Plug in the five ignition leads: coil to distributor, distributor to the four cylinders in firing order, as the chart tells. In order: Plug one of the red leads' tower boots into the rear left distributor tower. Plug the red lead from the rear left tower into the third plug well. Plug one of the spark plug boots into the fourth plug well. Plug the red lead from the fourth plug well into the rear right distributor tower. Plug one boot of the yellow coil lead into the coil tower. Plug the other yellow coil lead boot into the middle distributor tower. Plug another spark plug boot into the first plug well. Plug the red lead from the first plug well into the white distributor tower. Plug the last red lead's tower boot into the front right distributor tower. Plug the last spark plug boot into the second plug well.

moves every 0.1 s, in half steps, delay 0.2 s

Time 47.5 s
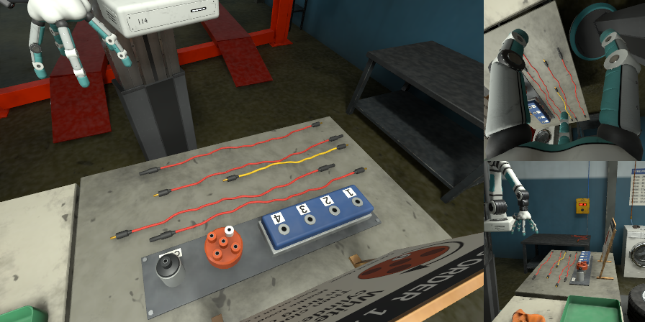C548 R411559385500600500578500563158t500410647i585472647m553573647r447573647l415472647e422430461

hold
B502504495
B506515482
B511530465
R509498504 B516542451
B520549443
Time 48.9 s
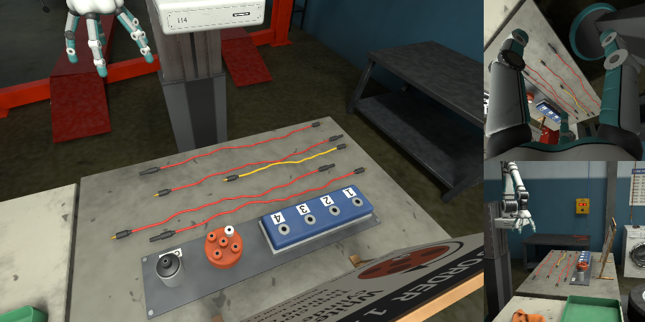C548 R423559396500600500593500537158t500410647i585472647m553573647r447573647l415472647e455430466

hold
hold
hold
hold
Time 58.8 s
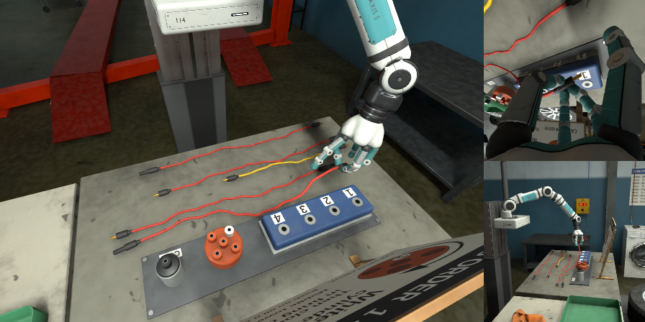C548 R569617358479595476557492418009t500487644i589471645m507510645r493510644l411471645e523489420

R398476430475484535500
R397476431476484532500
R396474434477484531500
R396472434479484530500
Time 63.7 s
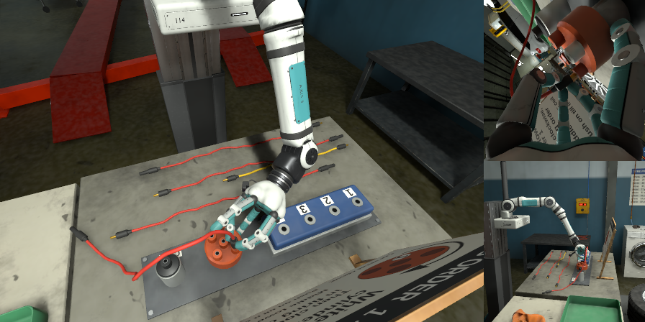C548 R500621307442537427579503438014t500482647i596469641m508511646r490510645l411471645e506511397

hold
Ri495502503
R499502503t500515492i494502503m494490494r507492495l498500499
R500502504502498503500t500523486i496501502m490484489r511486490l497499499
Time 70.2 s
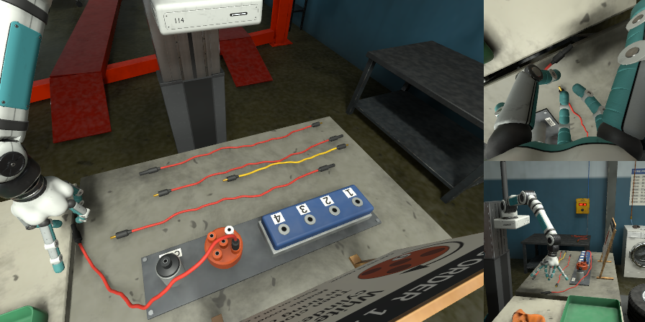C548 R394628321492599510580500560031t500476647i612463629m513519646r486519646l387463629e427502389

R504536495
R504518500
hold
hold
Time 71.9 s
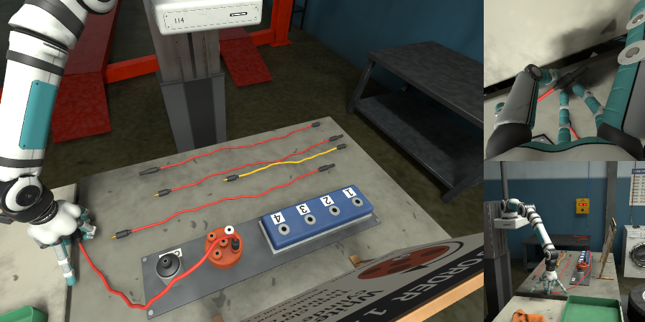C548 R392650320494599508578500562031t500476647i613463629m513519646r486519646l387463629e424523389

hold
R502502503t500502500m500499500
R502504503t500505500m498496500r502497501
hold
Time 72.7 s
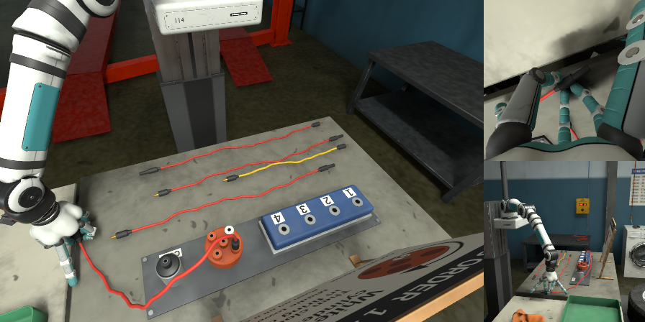C548 R392650320494600508578500562020t500483647i613463629m511515647r490515646l387463629e424524389

Rt500506497i500500501m497496497r501498499l501500501
Rt500516490i496501503m492489492r506491494l503501503
Rt500525483i494502505m488483487r510485488l506502505
Rt500525482i492503507m488482486r511484487l508503507
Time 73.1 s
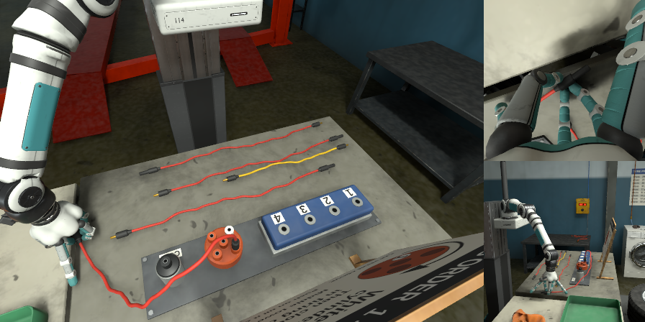C548 R392650320494600508578500562016t500484647i613463629m509513646r491513646l387463629e424524389

R500500504t500524484i495502504m489483488r510484489
Ri497501502m490485489r509486490l506502505
Rt500522485i498500501l506502505
hold
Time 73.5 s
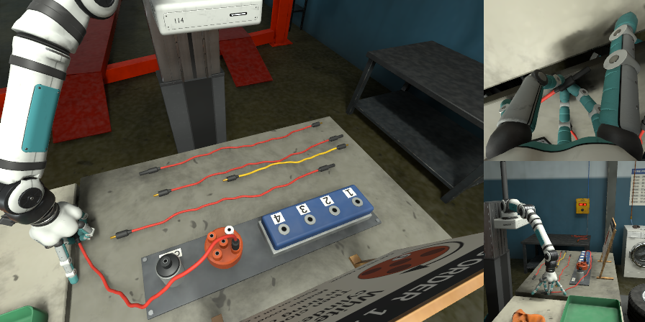C548 R391651320494599508578500562009t500487645i600468640m508510644r493510643l394466636e424524389

hold
hold
R503472505
R506442506503502501500
R513410506503506505500
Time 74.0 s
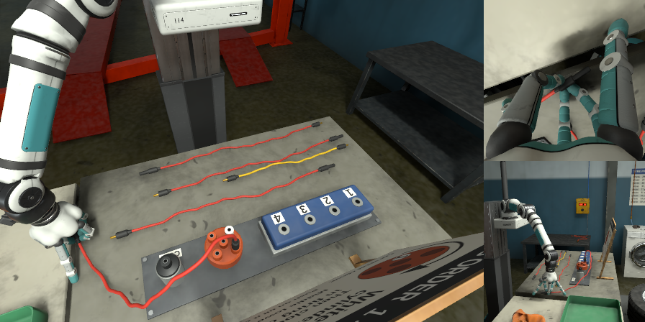C548 R391651320494600507578500562009t500487645i596468642m508510644r493510643l396466637e424524389

R524396511504510510500
R541390516505512511500
R558392524506514513500
R570396529505514516500
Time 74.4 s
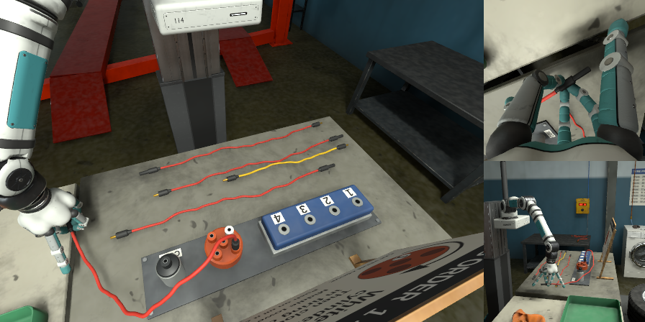C548 R394634321490599509581502559009t500488645i596468643m507510644r493510643l400467640e427506389

R574398531503516519500
R575400533500516522500
R577400531497516521500
R577402531492518524500
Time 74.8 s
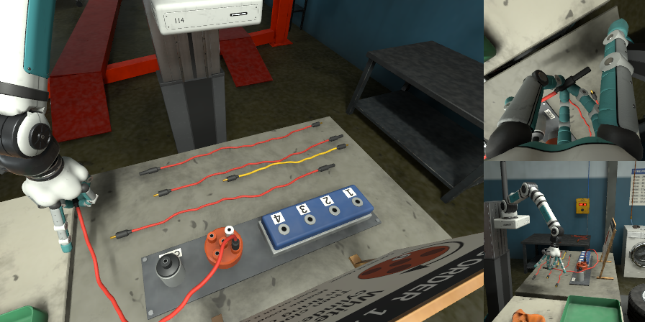C548 R408612327480597513586511550009t500488645i596468643m507510644r493510643l400468640e438483392

R580404532487516525500
R589414531483514525500
R598426530480512525500
R610444527479508523500
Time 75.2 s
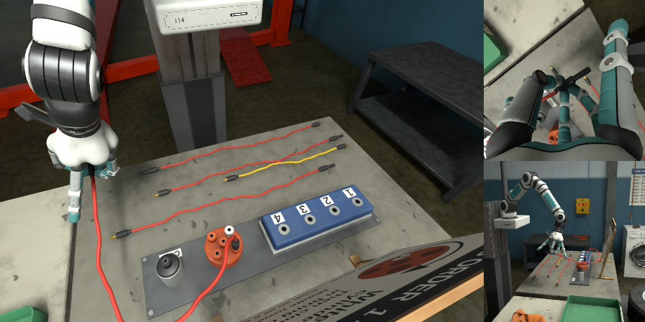C548 R424591333464593510588530538009t500488645i596468643m507510644r493510643l400468640e452463402

R617462523475504521500
R620478521471502518500
R622486520470500517500
R622490520465498513500
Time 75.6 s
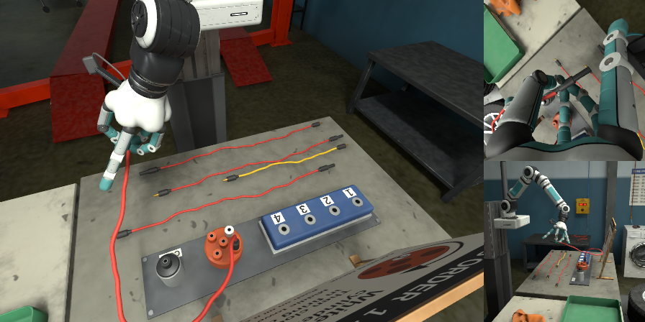C548 R450578339447585494582552524009t500488645i596468643m507510644r493510643l400468640e471452414

R622490520462496508500
R622494520462496503500
R620500516461494499500
R615516510461494494500
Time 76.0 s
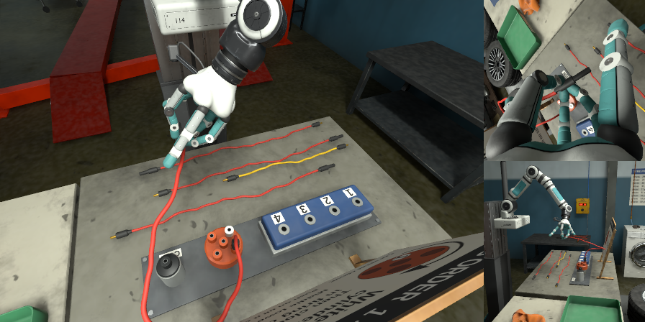C548 R478575343441575471576564509009t500488645i596468643m507510644r493510643l400468640e485451421

R611532503461496491500
R608548495464496488500
R604558493467496485500
R603560494469496482500
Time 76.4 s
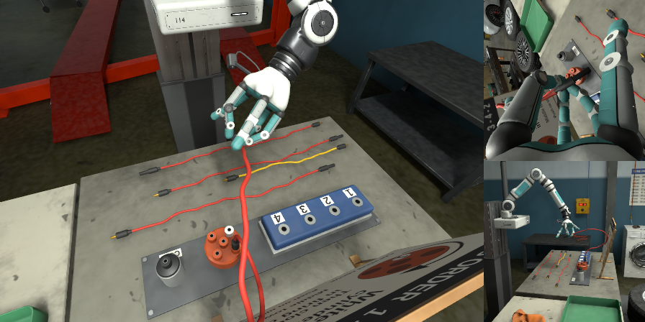C548 R501578344444567451578562495009t500488645i596468643m507510644r493510643l400468640e496456423

R602560492470496479500i504499498m491485489r509486489
R602560492471496476500
R600562489473496477500
R584570479476498477500
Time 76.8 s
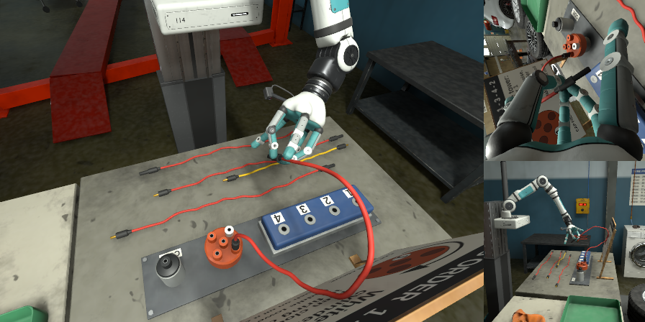C548 R525591342453559434585549484009t500488645i597468642m507510644r493510643l400468640e511470421

R563580469479500478500i499501501
R533578462486500483500
R511570462494500490500
R499554469i501500499
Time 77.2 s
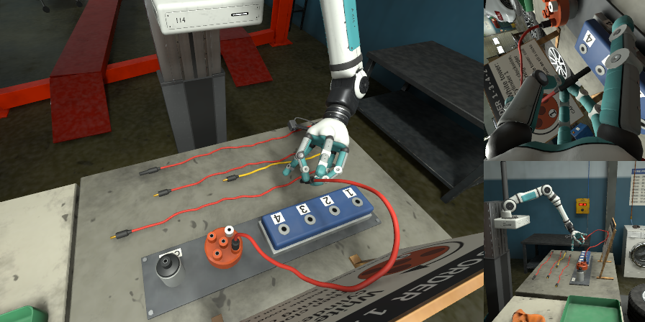C548 R545610336463552423593530476009t500488645i599468641m507510644r493510643l400468640e524494418

R497540481
R496520490
R496504498500500500500
hold
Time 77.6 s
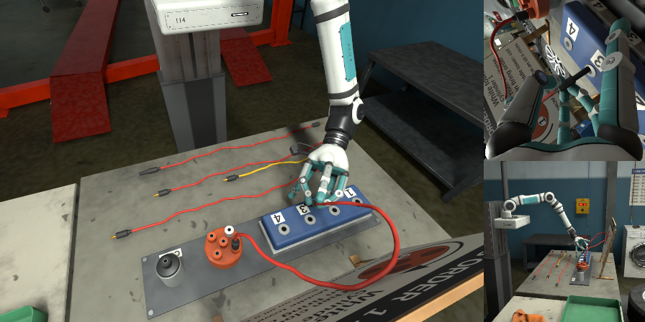C548 R547620331465552422593527475009t500488645i597469642m507510644r493510643l400468640e524503416

hold
hold
R500500493499500498500
R504504483496500498500
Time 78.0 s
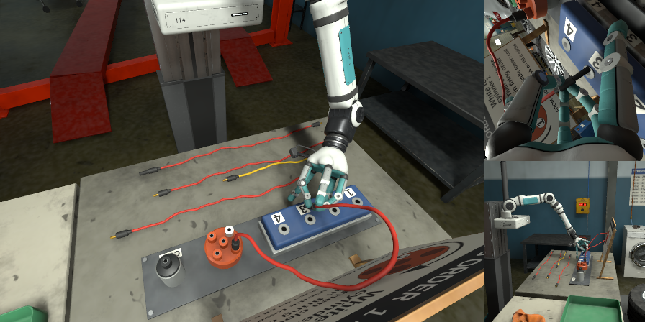C548 R547621330465552422593527475009t500488645i596469643m507510644r493510643l400468640e524504415

R504506481496500498500
R505506482496500498500
R507502481496500498500
R505504482496500498500
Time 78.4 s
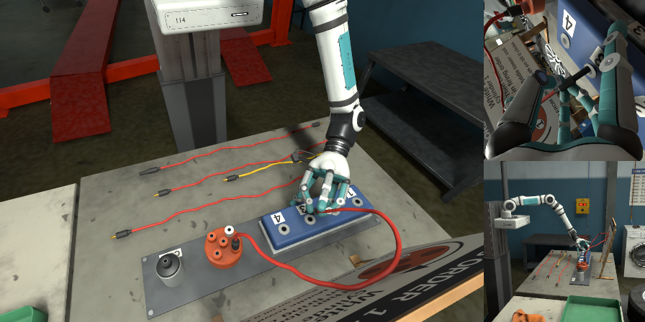C548 R548622326465551421593525474010t500487645i597467642m507511645r493511644l400468640e524508414

R502502485t499522485i501503500m492483489r508484489
hold
hold
hold
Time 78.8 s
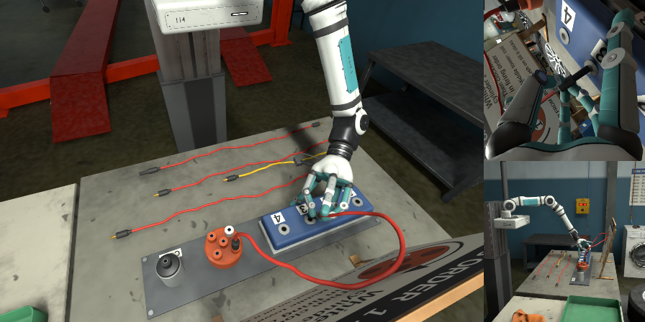C548 R549623325465551422593525474012t500487645i601462638m508512645r493512644l400468640e524510414

R501504490493500497500
R502510485492500495500t499523483m492481487r507482488
R503512482
R503510482
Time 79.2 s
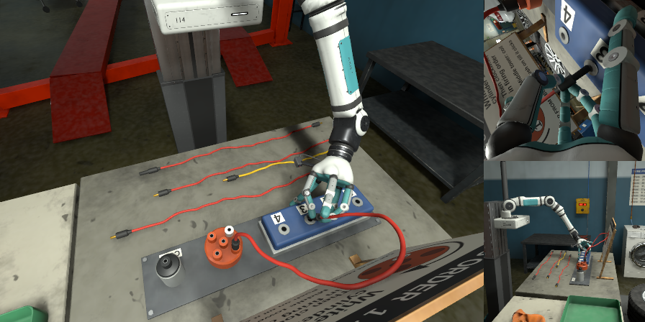C548 R549624324464551422593525474013t500486646i603461636m508512646r493513644l400468640e524510414

R500510486
R498510489491500496500m488483486r510484488
hold
hold
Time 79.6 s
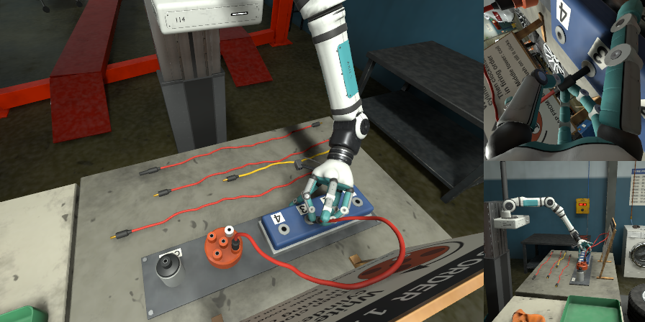C548 R550625323465551422593525474013t500485646i605458634m508512645r493512644l400468640e524513413

hold
R496502498494500494500t500520487m492485490r508487491
R494498506497498492500t500517489m493487492r506489493
R495496510498500489500t500515491m495489493r505490494
R495494515499504487500t500514492m496489494r506492495
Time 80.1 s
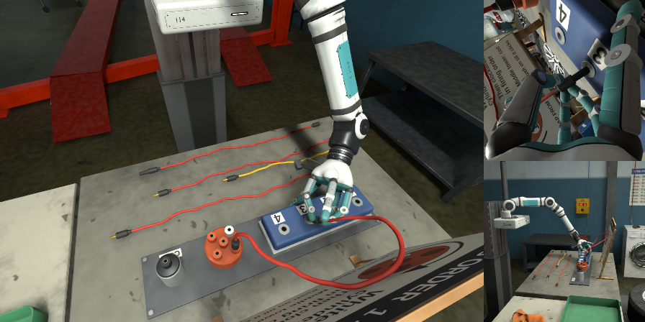C548 R549625324465552422593525474013t500485646i604459635m507513645r492513644l400468640e524512413

R495494518499504484500t500513493m497489494
R495496518501502483500t500512494m498490495r506493496
Rr505494496
R495500508t500511493
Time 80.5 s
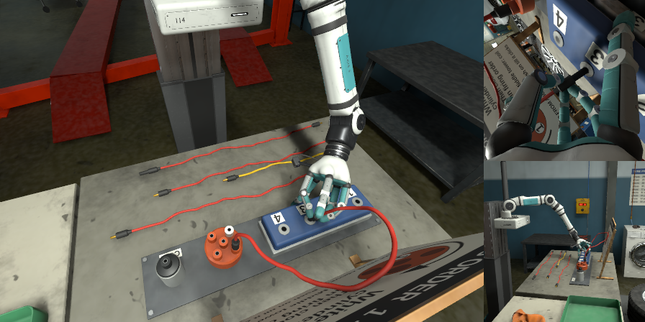C548 R548624326469555423595516474014t500485646i600466640m506514646r491513645l400468640e523505413

Rm499490495
Rt500511494
Rr505495497
hold
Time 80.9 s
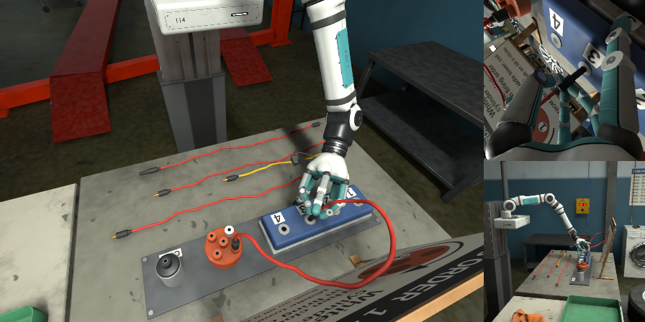C548 R548624327471556423595514474014t500485646i598467641m506514646r492513645l400468640e523504413

R496504505503498498500
R496506509507496500500
R496508512512492500500
R495508510513492491500
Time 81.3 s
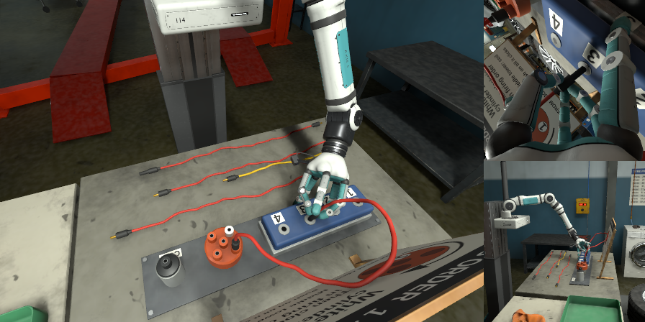C548 R548624327471557423596513474015t500485646i598468641m506514646r492513645l400468640e523504413

R491508508514496489500t500509495
hold
R495502503
R497500502
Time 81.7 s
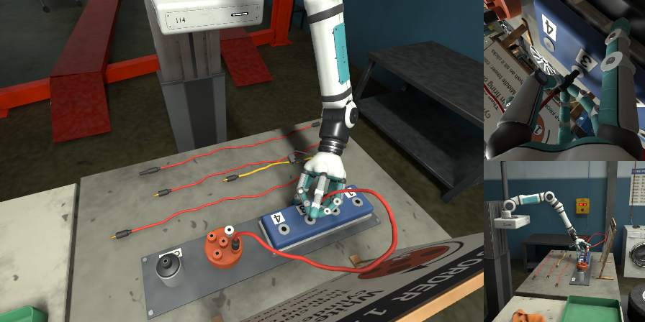C548 R548626329477565427597512480011t500487645i597468642m506513645r493512644l400468640e521500413

hold
hold
hold
hold
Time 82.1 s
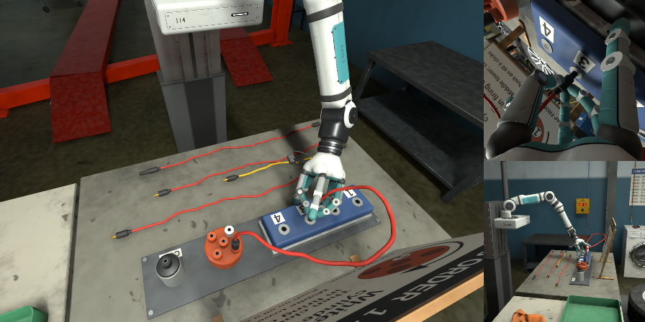C548 R548627329478566428597511480012t500487645i597468642m506513645r493512644l400468640e521500412

hold
R497504502499498498500t499514491i503499498m496485492r507491493l499500499
R498510501497498499500t499522484m492480486r511485488
R497516502l501500500
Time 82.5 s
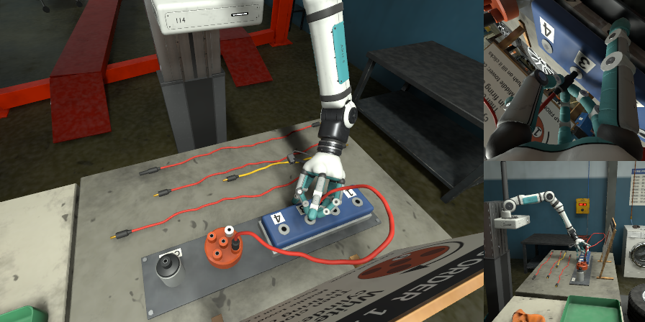C548 R548627329478566428597511480013t500486646i597468642m506514645r493513645l400468640e521500412

R494516502t499522485m492479486r511484488l504501502
R494520502l505502503
R494524499l506502503
R494526499
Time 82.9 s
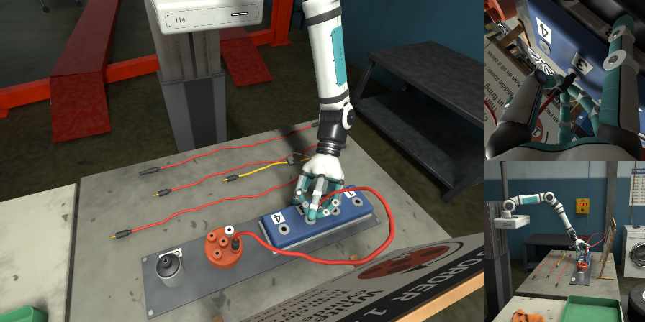C548 R548628329478564426598510481013t500487645i600468640m505514645r493513644l402468641e521502412

R496522500t499522485i499500500m493478486r512484487l505501502
Rt500523484m491481487r510483488l504501502
hold
hold
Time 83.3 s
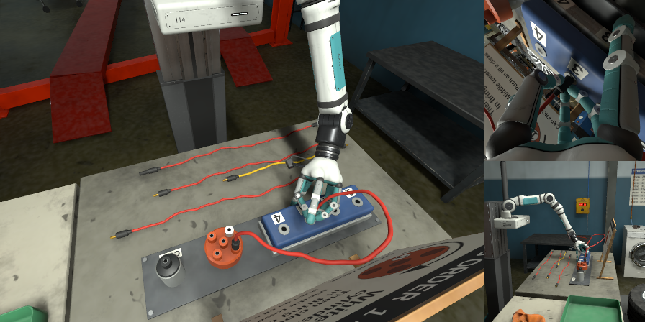C548 R548631329478564426597511480013t500486645i600468640m505514645r492513644l408470643e521504412

hold
R496506500t500517490i503499498m494486492r508488492
R497498499t500505497i502500499m498496498r502496498
R497498499t500499500i501500500m500500499r499500500
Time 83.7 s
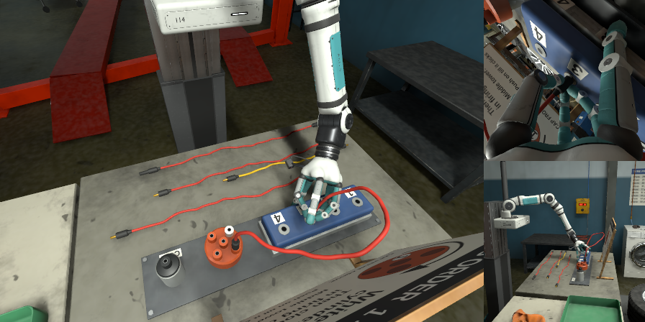C548 R548631329478564426597511481013t500486645i595469643m504514645r492513645l410471645e521505412

Rm500501500
Rt500500499m500501500r499500500
R497498502t500500499m501501500r500501500
R502492515t500496500i503499498m503503500r498503500l495499498
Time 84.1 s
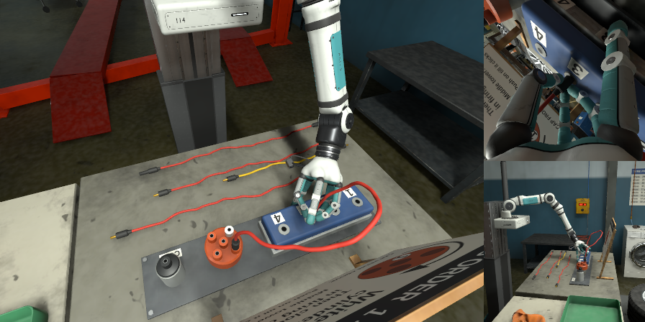C548 R548631329478565427597511481016t500484646i595469643m505515645r491514645l410471645e521504412

R509484532t500493501i509497494m506504501r496505501l488496494
R517474553510502501500i512496491m506503501r495505501l487496492
R526470567523502499500i511496491m505502501r497503501l486495490
R529468564533504496500i509497492r499500501l491497493
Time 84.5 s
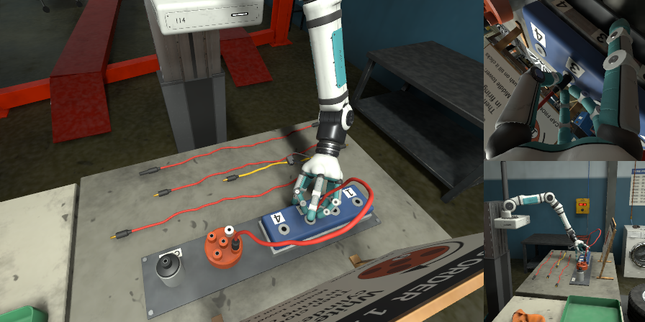C548 R549629332478565427598511481023t500480645i598468641m508518645r489517645l405469642e522502414

R530470562541506493500i506498494m502500500l491497492
R529470560544504486500t500499500i504499496l493498494
R530470559540502481500l496499496
R530470554533498481500l496499496
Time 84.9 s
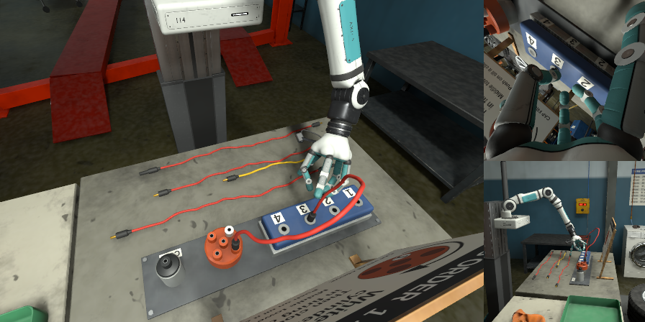C548 R555624347478580444597513481031t500477646i610464631m513519646r486519647l392465634e523490419

R526474548526496486500l496499496
R514484529515498490500l496499496
hold
R498496501
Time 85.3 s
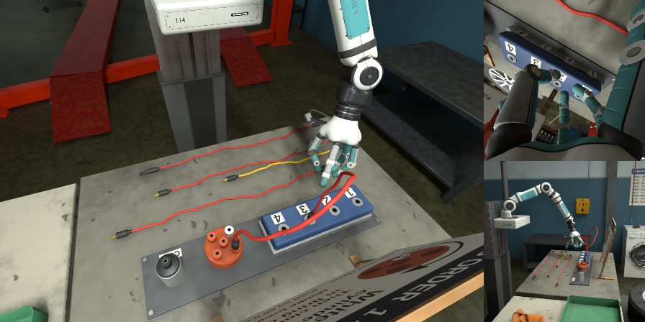C548 R562618359489593465598506484031t500476646i612464629m513519646r486519647l391465632e519480421

hold
R498498501
hold
hold
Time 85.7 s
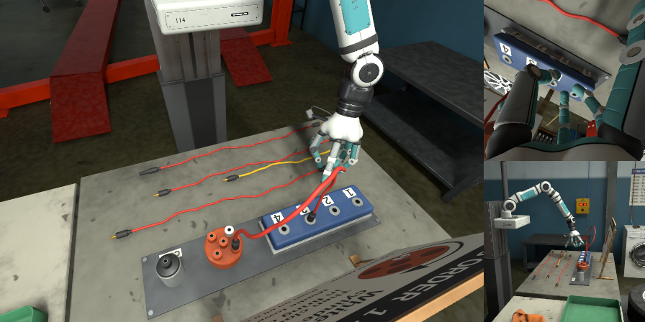C548 R563618361490594467599505484031t500476646i612464629m513519646r486519647l390465632e519479421

hold
hold
hold
hold
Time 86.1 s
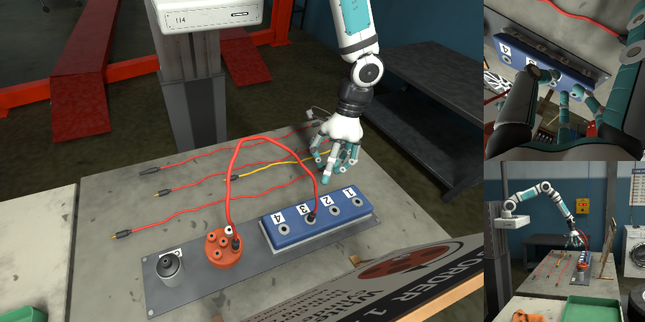C548 R563618361490594467599505484031t500476646i612464629m513519646r486519647l390465632e519479421

hold
hold
hold
hold
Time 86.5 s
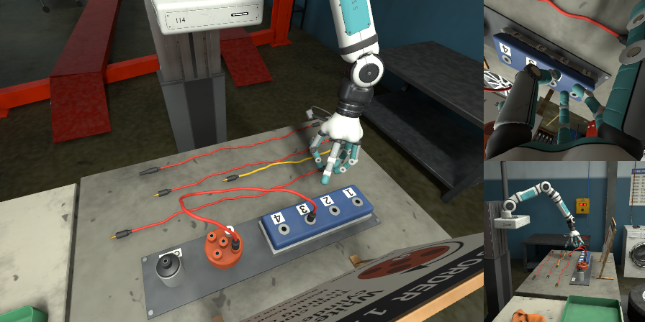C548 R563618361490594467599505484031t500476646i612464629m513519646r486519647l390465632e519479421

hold
hold
hold
hold
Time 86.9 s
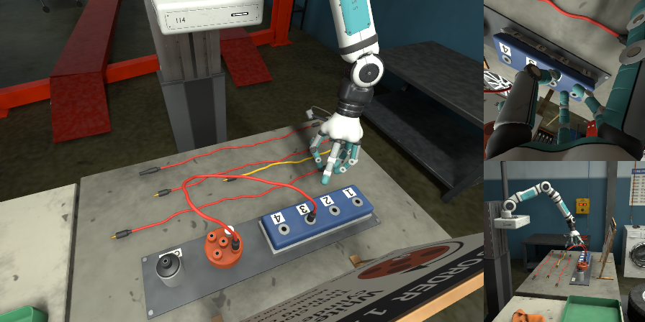C548 R563618361490594467599505484031t500476646i612464629m513519646r486519647l390465632e519479421

hold
hold
hold
hold
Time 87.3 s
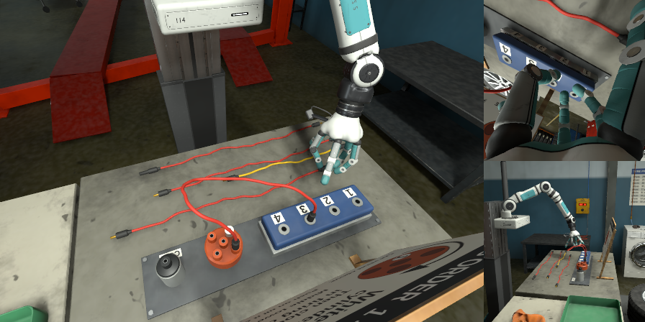C548 R563618361490594467599505484031t500476646i612464629m513519646r486519647l390465632e519479421

R502504515504510495500
R507514529511522491500
R509518537515532486500
R511520540516542480500
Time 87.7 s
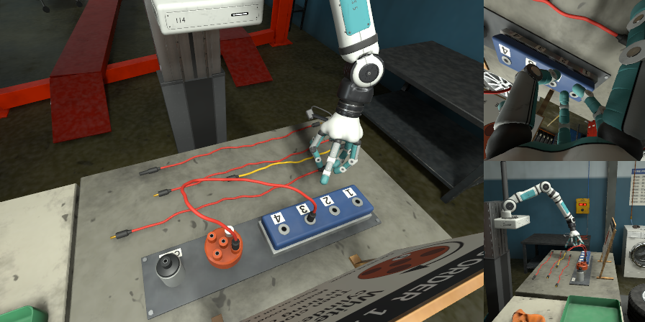C548 R563618362491595469598503481031t500476646i612464629m513519646r486519647l390465632e519479421

R510520541518550479500
R509518540520552480500
R509518537520552480500
R509520537520554483500
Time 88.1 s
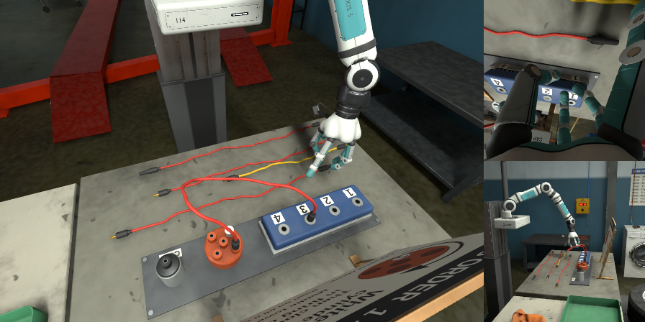C548 R566624372496599484585495448031t500476646i612464629m513519646r486519647l390465632e519481420

R509522540519554485500
R510524538517550486500
R509532530514542489500
R506540520512534492500
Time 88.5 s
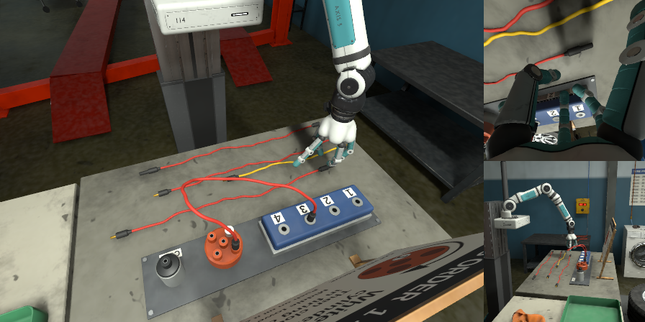C548 R569628379504600497560495420031t500476646i612464629m513519646r486519647l390465632e520483419

R504540510507518496500
R500534504503506498500
R499518503
hold
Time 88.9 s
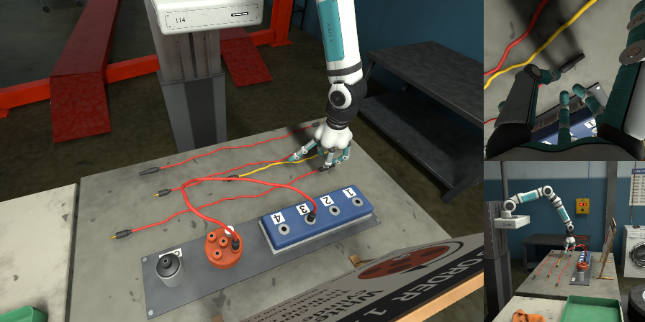C548 R571637384509599504538500408031t500476646i612464629m513519646r486519647l390465632e521489418

hold
hold
hold
R507516503500498500500
R514532507
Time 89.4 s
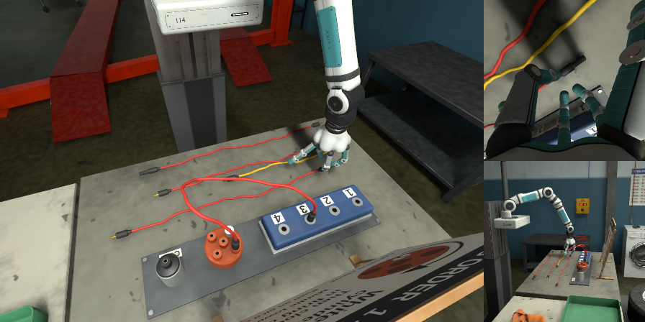C548 R571639384510599504538500407031t500476646i612464629m513519646r486519647l390465632e522491417

R510536505
R501530502
R497526502
R498518501
